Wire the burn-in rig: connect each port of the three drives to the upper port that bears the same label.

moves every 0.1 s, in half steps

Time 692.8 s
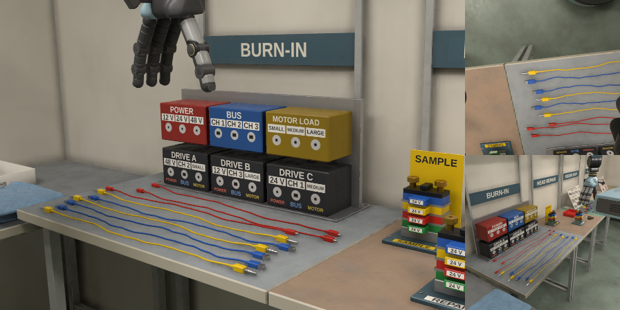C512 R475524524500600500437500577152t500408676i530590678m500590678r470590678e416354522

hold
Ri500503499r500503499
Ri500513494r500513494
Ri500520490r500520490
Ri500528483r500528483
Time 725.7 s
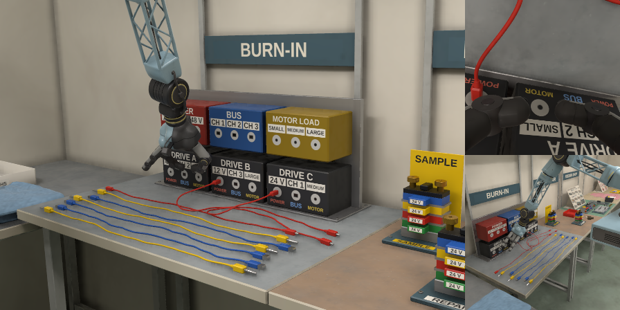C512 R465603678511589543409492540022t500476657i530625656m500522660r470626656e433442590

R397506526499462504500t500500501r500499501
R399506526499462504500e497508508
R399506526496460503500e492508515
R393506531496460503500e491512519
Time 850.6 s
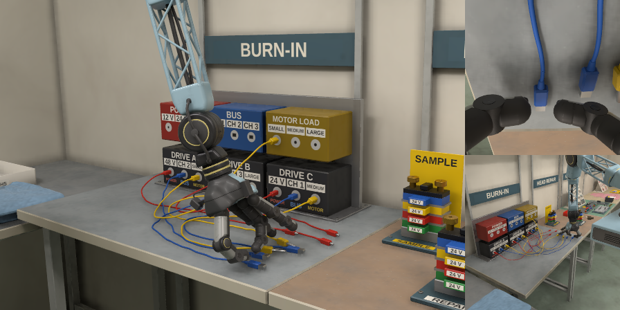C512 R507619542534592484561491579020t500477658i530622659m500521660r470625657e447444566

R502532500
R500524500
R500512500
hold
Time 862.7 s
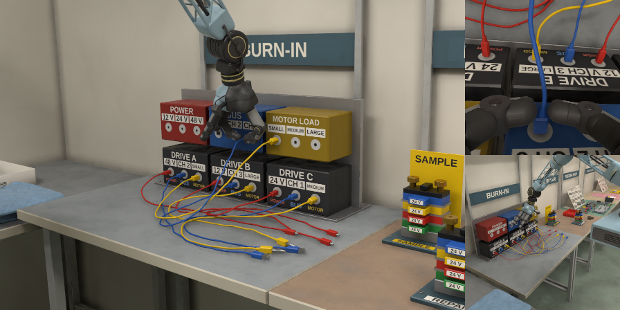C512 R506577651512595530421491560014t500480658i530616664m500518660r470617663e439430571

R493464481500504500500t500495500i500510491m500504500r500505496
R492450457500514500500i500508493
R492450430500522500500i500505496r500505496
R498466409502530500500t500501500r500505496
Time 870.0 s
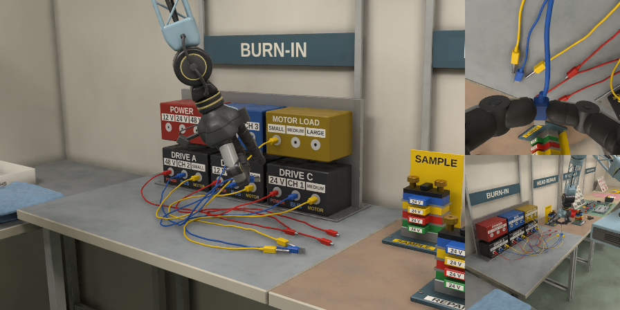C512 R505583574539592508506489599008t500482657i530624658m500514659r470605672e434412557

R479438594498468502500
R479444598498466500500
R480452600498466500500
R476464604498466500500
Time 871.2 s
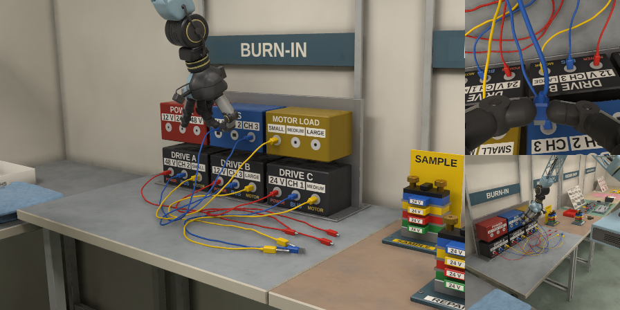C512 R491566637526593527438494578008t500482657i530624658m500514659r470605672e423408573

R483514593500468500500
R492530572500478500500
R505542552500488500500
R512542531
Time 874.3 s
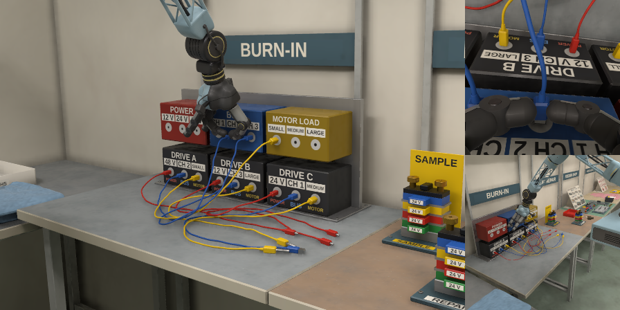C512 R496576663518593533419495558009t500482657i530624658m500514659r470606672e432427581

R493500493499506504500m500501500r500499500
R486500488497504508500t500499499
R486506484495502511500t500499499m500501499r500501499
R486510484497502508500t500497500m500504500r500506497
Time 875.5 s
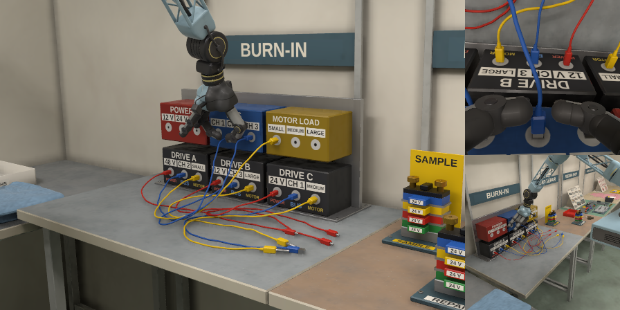C512 R492578660512595530421491560015t500479658i530624658m500518660r470624658e433427579

Rm500496500r500502498
Rt500504500m500496500
Rt500503500m500496500
Rt500503500m500496500
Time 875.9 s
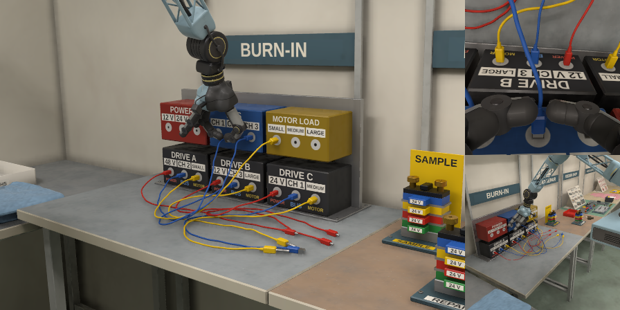C512 R492578660512595530421491560006t500484658i530624658m500513660r470625657e433427579

Rt500504500m500496500
Rt500499500m500496500
Rt500498500m500496500
Rt500502498m500496498r500499501
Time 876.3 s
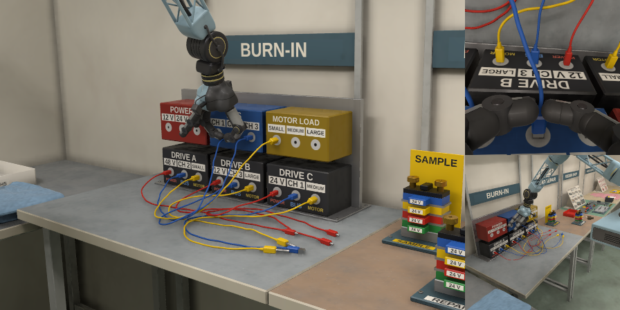C512 R492578660512595530421491560002t500484658i530624658m500509660r470625657e433427579

R502498502t500504499i500498501r500496504
R507496505i500497503m500497498r500493506
R510496511t500504499i500497503
R512496514i500499501m500496498
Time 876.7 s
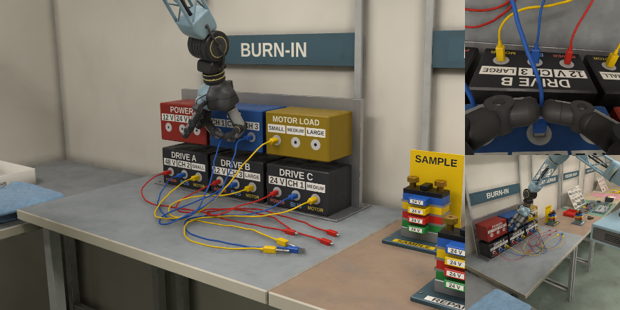C512 R493577660512595530421491560000t500486658i530619662m500509659r470618663e433427579

R515496518t500504498i500499501m500495497r500496503
R517496522t500505498m500494497r500495503
R517496524m500493496
Rt500505498m500492496r500497502
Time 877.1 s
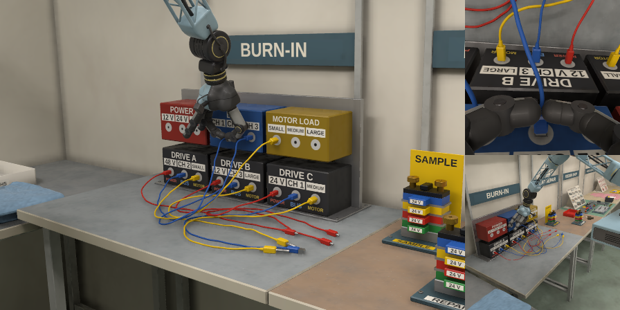C512 R494578661511595529421491560000t500486657i530618663m500509659r470613666e434429579

Rm500491496
Rt500506497m500491495
Ri500499501m500490495
R510496517t500505498i500499500m500492496r500501500
R500498502t500499499i500503498m500499498r500505496
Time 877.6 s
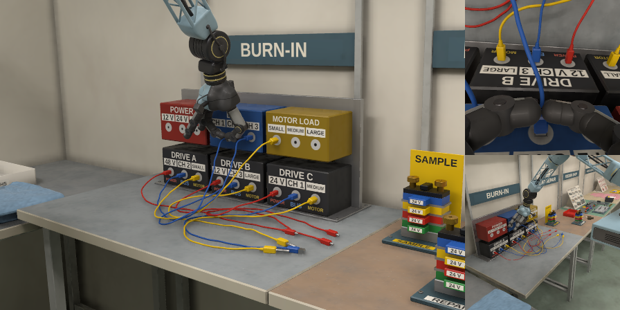C512 R494578661512595530421491560000t500486657i530617664m500509659r470614666e434428579

R497500496t500493501i500507494m500508500r500510492
R497500494t500491502i500507494m500511501r500511491
Rt500491502m500511502
Rt500495501i500502498m500506501
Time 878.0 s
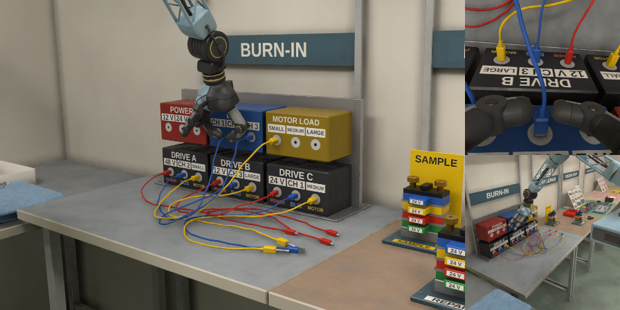C512 R493577660512595530421491560018t500478658i530624658m500519660r470625657e434427578

Rt500498500
hold
hold
hold
hold
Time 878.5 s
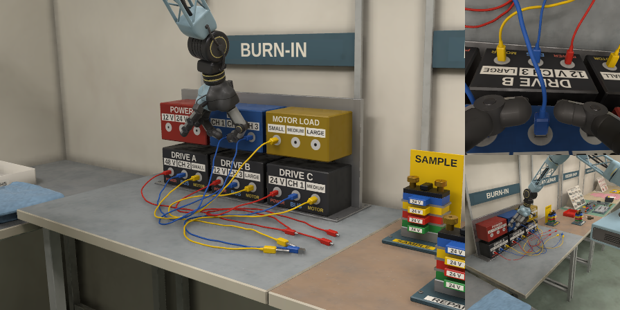C512 R493577660512595530421491560020t500478658i530624657m500521660r470625657e434427578

hold
R498500502
R497500505498498500500
hold
R498500502500500500500
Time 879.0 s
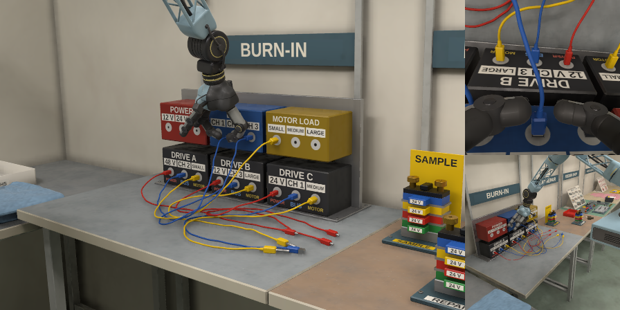C512 R493578661512595529420491559020t500477658i530624657m500521660r470625657e433427579

R500500500
hold
R500500500t500503500m500498500
Rt500506500m500495500
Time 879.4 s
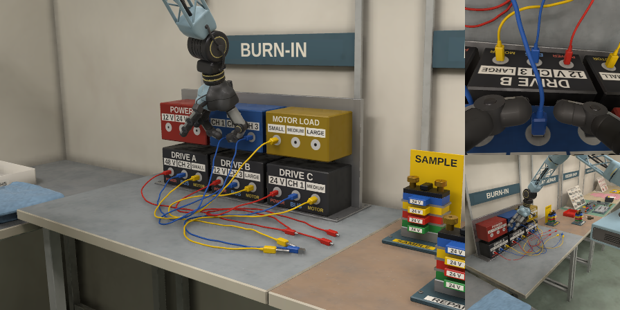C512 R493578661512595530420491560018t500478658i530624657m500520660r470625657e433427579

hold
Rm500495500
Rt500503500m500495500
Rt500503500m500495500
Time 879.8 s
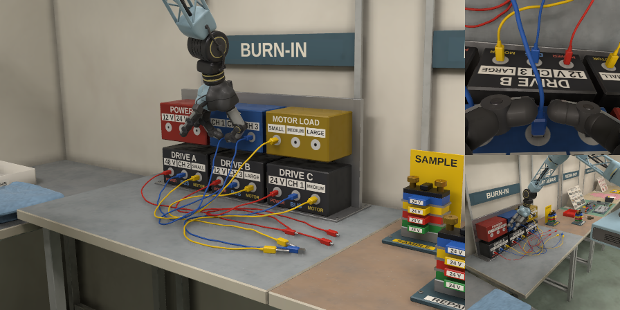C512 R493578661512595530420491560007t500483658i530624657m500514660r470625657e433427579

Rt500504500m500495500
Rt500499500m500495500
Rm500495500
Rt500503498m500495497r500499501
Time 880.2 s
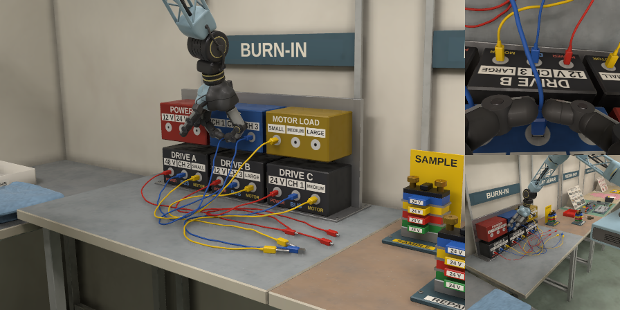C512 R493578661512595530420491560002t500483658i530624657m500509661r470625657e433427579

Rt500511494i500494505m500485490r500495504
Rt500518489i500493506m500476482r500493506
Rt500519488i500493506m500473480r500493506
R503498504i500492506r500492506
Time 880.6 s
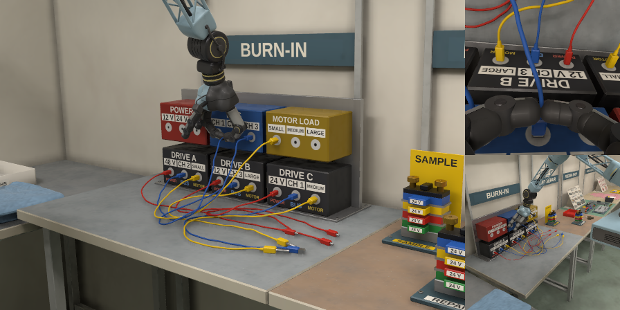C512 R493578661512595530420491560000t500487657i530618663m500508659r470618662e433427579

R507498509t500518489i500492506r500492506
R510498513i500492506r500492506
R512496514i500492505r500492505
R515496518i500492505r500492505
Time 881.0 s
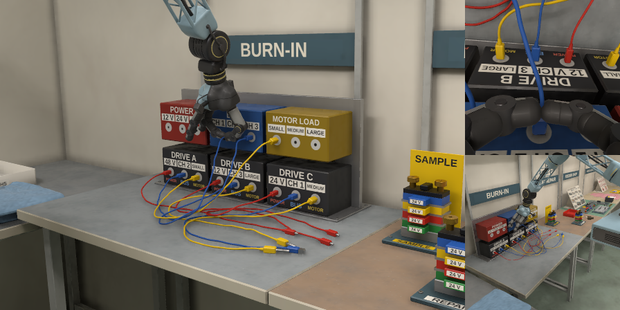C512 R494577661512595530420491560000t500487657i530608670m500508659r470608670e433428579

R515498518i500493504r500493504
R514496516i500493504r500493504
hold
Ri500495502r500495502
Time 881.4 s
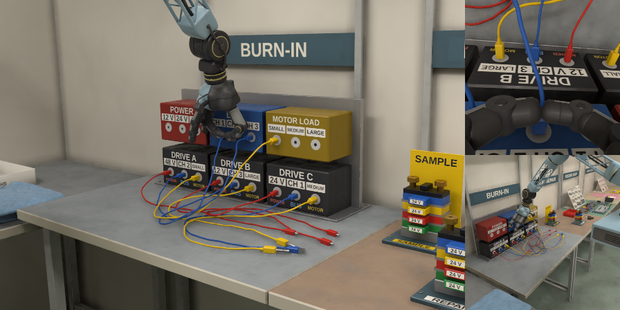C512 R494577662511595529421491560000t500487657i530599674m500508659r470600674e434429580

hold
R512498514r500498501
R507498507t500511492i500507497m500481487r500506497
R500500500t500500498i500517490m500498496r500518489
R500500498t500491501i500516490m500511501r500519488
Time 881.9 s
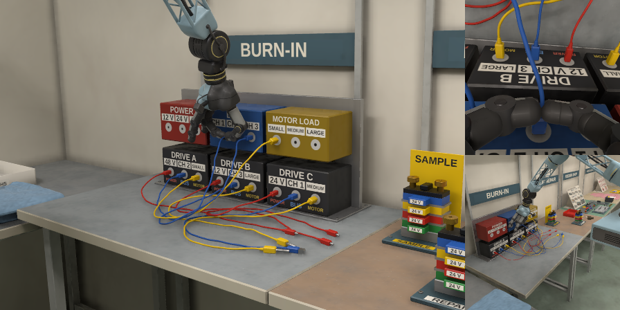C512 R494577662512595530420491560000t500487657i530605672m500508659r470605672e433428579

R500498498t500490502i500516489m500513502r500518488
R497480494t500490502i500514489m500512502r500512490
R494462487t500495501m500505501
R494448471500506500500t500499500m500501500
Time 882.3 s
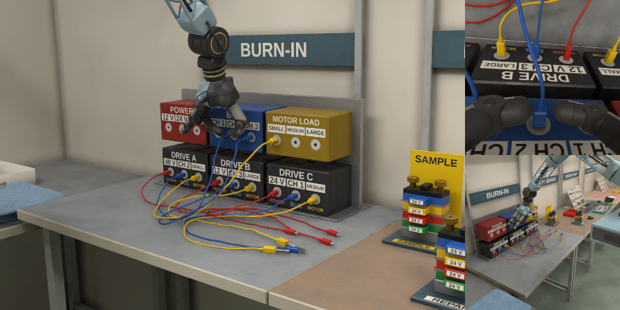C512 R493574661512595530420491560021t500477658i530622659m500521660r470623658e432425578

R497448450500514500500i500503497
R510464424500526500500m500499500
R521484402500534500500
R526498393502536498500i500504496e485464478
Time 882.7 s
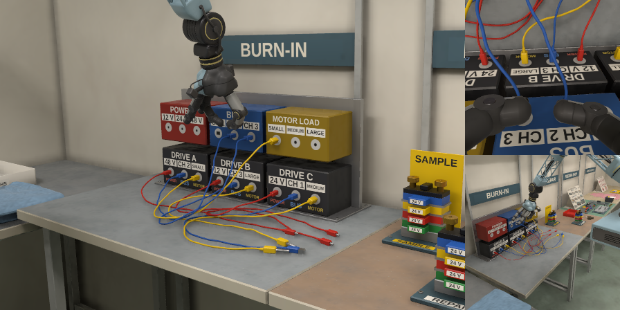C512 R495566646517595528431491572020t500477658i530622659m500520660r470624657e428414572

R525500391502536498500
R523500392500538498500
R526500393500538498500
R526506395500538498500
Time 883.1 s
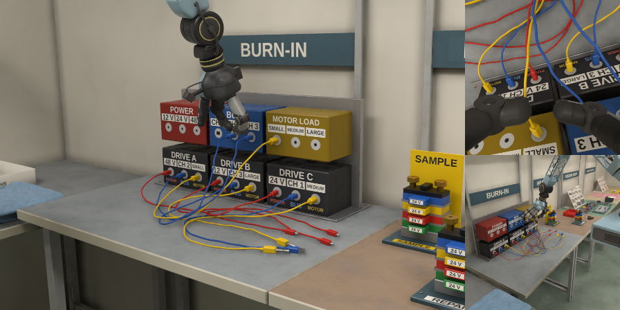C512 R500566624526594523453491588019t500477658i530622659m500520660r470624657e426408567

R526510395500538498500
R524516396500538498500
R524522396500536498500
R526530395500536498500
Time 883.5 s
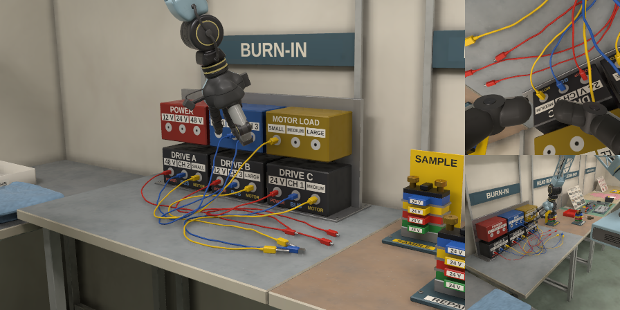C512 R506569602532593516478491597019t500477658i530622659m500520660r470624657e427407564

R526536397500536498500
R525542402500534498500
R523546406500534498500
R522552408498532498500
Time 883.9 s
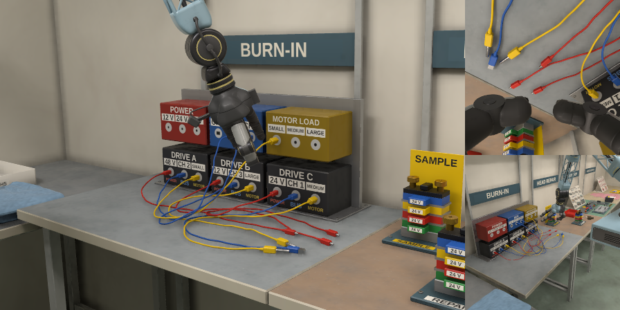C512 R511578581536593508502491600019t500477658i530622659m500520660r470624657e431411562

R522558410498532498500
R519568419498530498500
R517576431500526498500
R510586458500514498500
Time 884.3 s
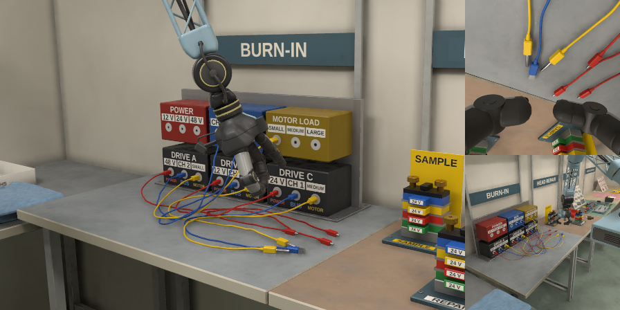C512 R515589566537593500521491597019t500477658i530622659m500520660r470624657e439422562

R504588483
R500580500
R498568502
R500552502
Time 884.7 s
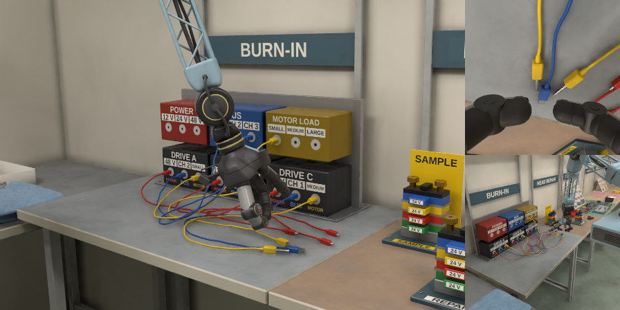C512 R516608562538593498525491596019t500477658i530622659m500520660r470624657e446436562

R500538500e514534500
R500520500e508518499
Re504506497
hold
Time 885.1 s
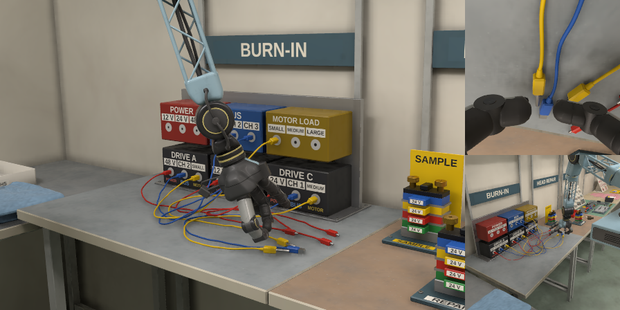C512 R516613562538592498525491596019t500477658i530622659m500520660r470624657e447441562

hold
R500512500500502500500
R500524500
R500534498500502500500
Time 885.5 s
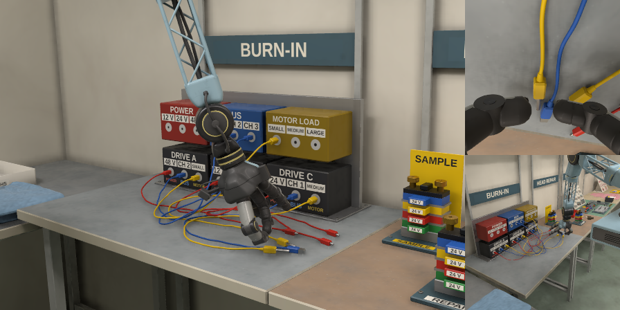C512 R516615562538592498526491596019t500477658i530622659m500520660r470624657e448443563

R502532498500502500500
R500528500e508526501
R500520500e506518499
R499510496e505510493
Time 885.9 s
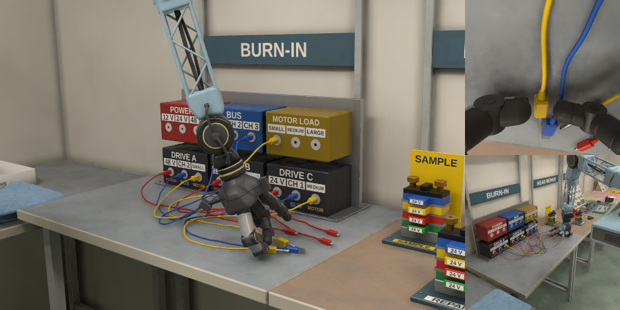C512 R516621562538593498527491596019t500477658i530622659m500520660r470624657e450448563

R497502490e503500492
R494500489e503498490
R497500490e503498490
R497500494e503500492
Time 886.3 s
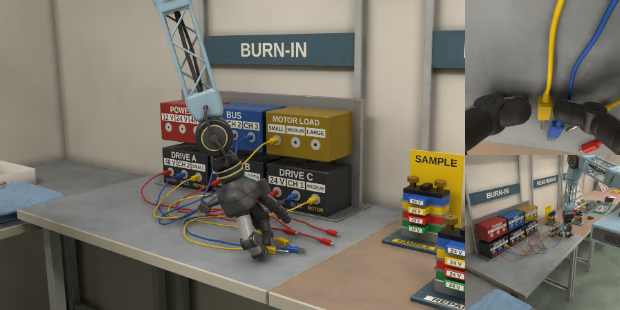C512 R515622560538593498527491596019t500477658i530622659m500520660r470624657e450448561

Re501498496
R501500504
R503500508
R503502506
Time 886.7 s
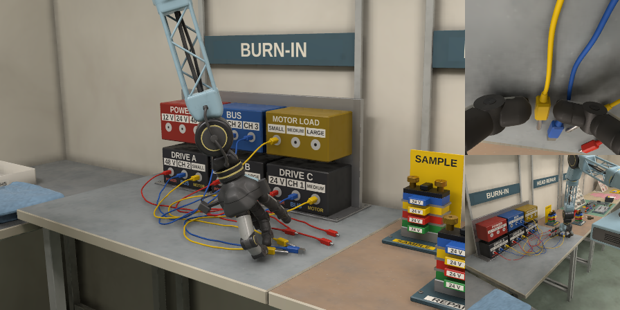C512 R515622560538593498527491596019t500477658i530622659m500520660r470624657e450448561

R500504502
R498506500
R500506500
R500506500
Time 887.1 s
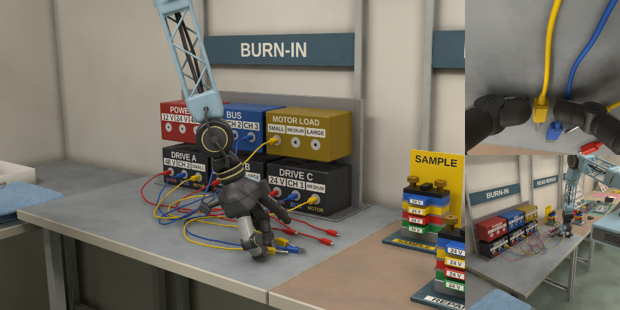C512 R516622560538593498527491596019t500478658i530622659m500520660r470624657e450449562

hold
hold
Rt500501501i500503498m500498500
Rt500504501m500495500
Rm500495500
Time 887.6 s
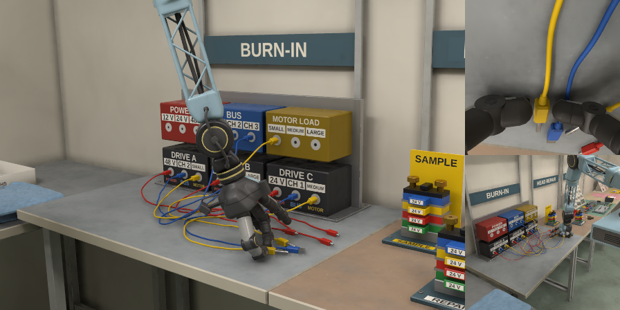C512 R516623560538593497527492596016t500479657i530623658m500518660r470624657e450449562

Rt500504501m500495500
Rt500500501m500498500
Rt500505497i500497503m500489494r500498502
Rt500512493i500493506m500478486r500496504
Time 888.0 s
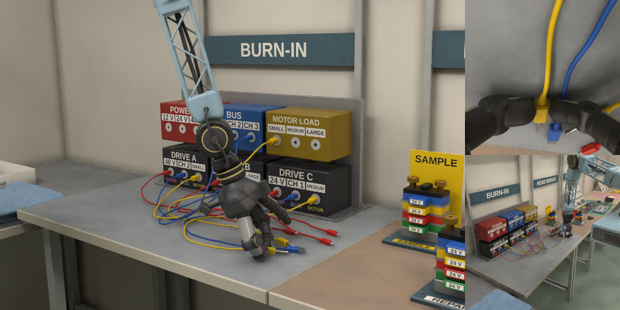C512 R516623560538593498527492596010t500482657i530624657m500515660r470624657e450449562

Rt500518489i500493506m500471479r500493506
Rt500517490i500492506m500472481r500492506
Ri500492506r500492506
Ri500492506r500492506
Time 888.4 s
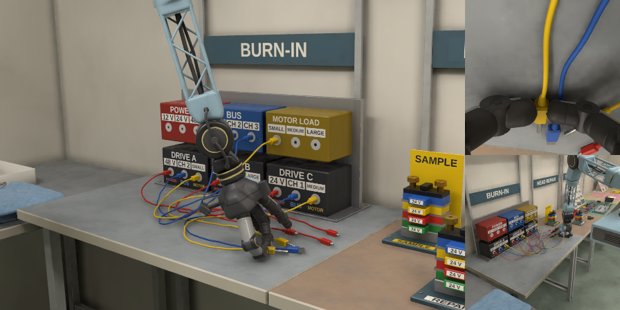C512 R516623560538593498527491596007t500483656i530618662m500514659r470617663e451449562

Rt500517490i500492506m500472481r500492505
Rr500492505
Ri500492506r500492505
Rr500492505
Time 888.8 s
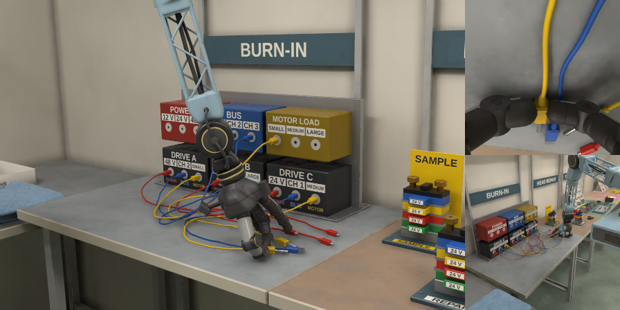C512 R516623561538593499527491596007t500483656i530616664m500514659r470607669e451449560

Ri500509493r500510493
Ri500514487r500517488
R500502498
Ri500507493r500511492
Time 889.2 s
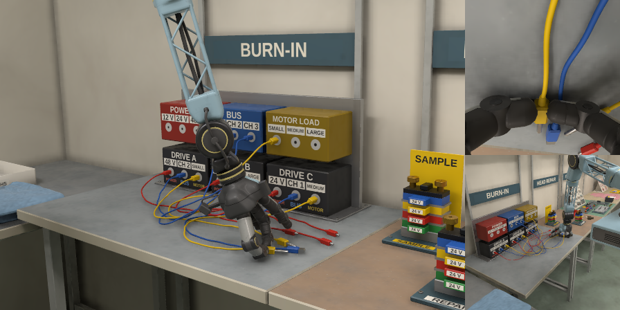C512 R516623560538593498527491596007t500483656i530625657m500514659r470618662e451449561

Ri500502498r500507494
Ri500500501r500506495
hold
hold
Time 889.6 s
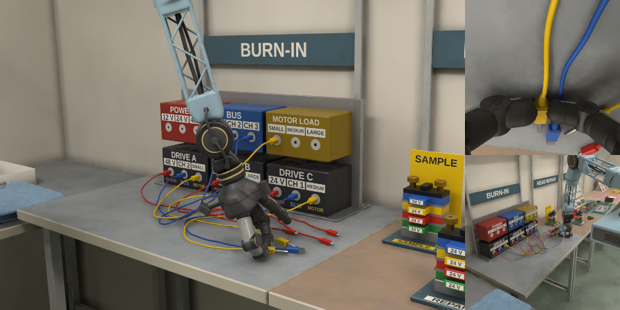C512 R516623560538593498527491596007t500483656i530624657m500514659r470626655e450449562

hold
hold
R500480500
R500456500500498500500
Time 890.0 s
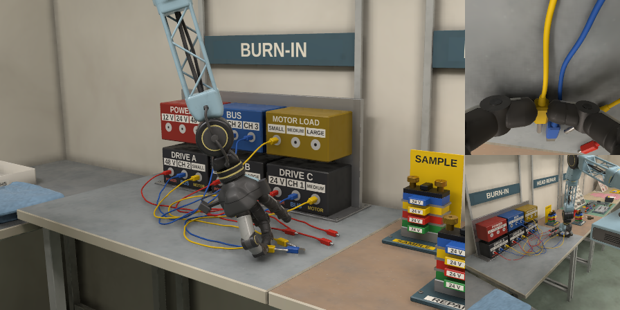C512 R516620560538592498527491596007t500483656i530625656m500514659r470627655e450448562

R500426500500490498500
R498410498500480498500
R500410500500470500500
R503418504498464502500
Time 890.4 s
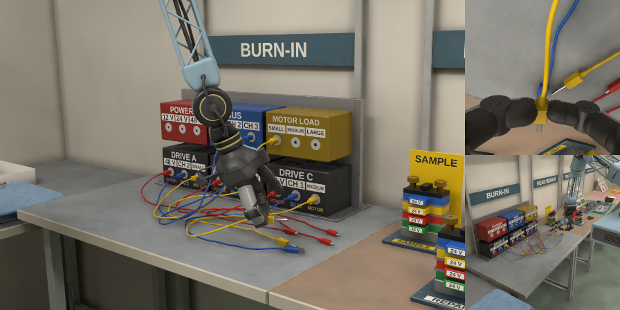C512 R515603561539592504511492599007t500483656i530625656m500514659r470627655e447433555

R505418522498462500500
R508412541500460500500
R510412559500462500500
R512420571500462502500
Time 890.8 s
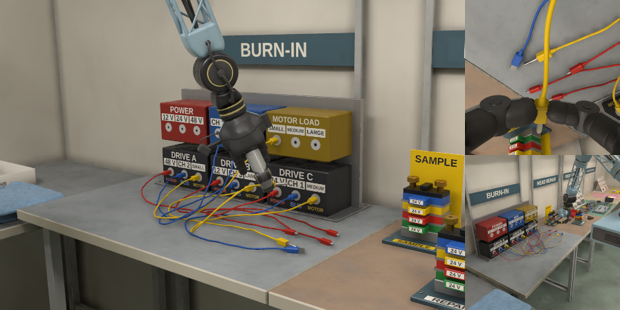C512 R517588568537592512487493599007t500483656i530625656m500514659r470627655e442420545

R514440585500462502500
R516458589500460500500
R514478589500460500500
R517486591500460500500e516522488
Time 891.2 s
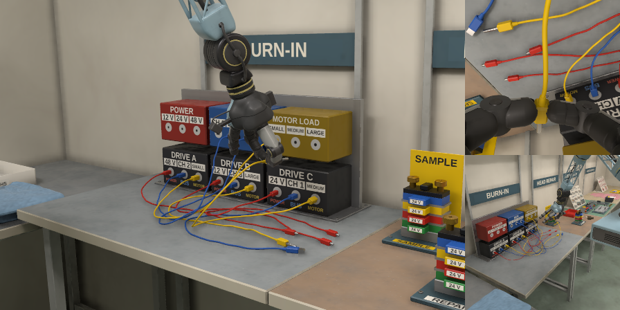C512 R519578586532592521460493591007t500483656i530625656m500514659r470627655e441417541

R515490591500460500500e519528489
R517486591502460500500e520530487
R514480585502462500500e518528485
R515474581502464500500
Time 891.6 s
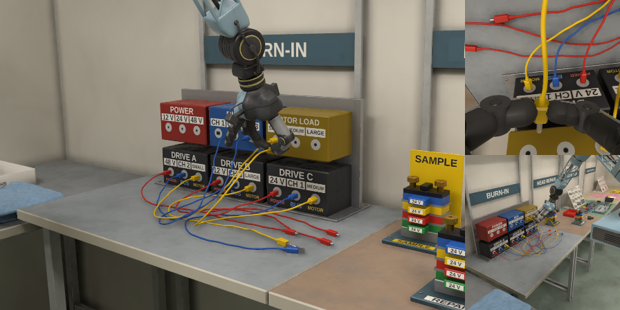C512 R523575607524593530433493574007t500483656i530625656m500514659r470627655e445422540

R518486574502470500500
R521502562502478500500
R520516544500488500500
R516520528
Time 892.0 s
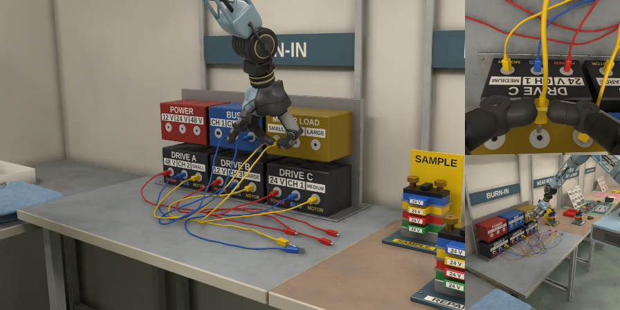C512 R527575619519593533424493564007t500483656i530625656m500514659r470627655e449430541

R508514515
R503506504502500498500
hold
hold
